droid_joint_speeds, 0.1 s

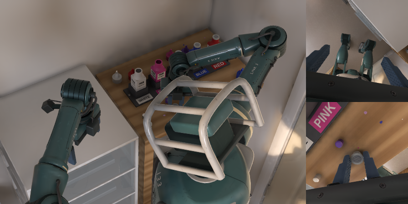R joints 31 111 -37 138 -81 74 -82, 259 -374 26, -1 -1 -100, -89 -46 1, 26. L joints 137 24 -97 98 -46 97 -106, 348 58 274, 0 0 -100, 0 -100 0, 110. Torso joints 266. Base. Camera -120 653 1336, 27 -59 -77, -89 -45 3

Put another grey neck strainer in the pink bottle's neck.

[0.05, 0.04, 0.08, 0.00, 0.12, 0.08, -0.03, 0.80, 0.00, 0.00, 0.00, 0.01, 0.00, 0.00, 0.00, 0.00, 0.001, 0.000, 0.000, 0.00]
